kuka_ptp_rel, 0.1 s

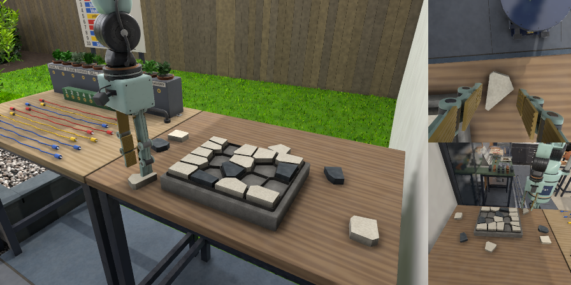R joints 32 39 138 -7 2 -13, 468 -272 66, 0 -1 -100, 20 98 -1, 64. Torso joints 222. Camera -16 -826 472, 76 48 -44, 53 -85 -2

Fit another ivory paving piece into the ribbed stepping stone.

PTP_REL {A1 -0.11, A2 0.35, A3 0.13, A4 -0.37, A5 -0.47, A6 0.49}
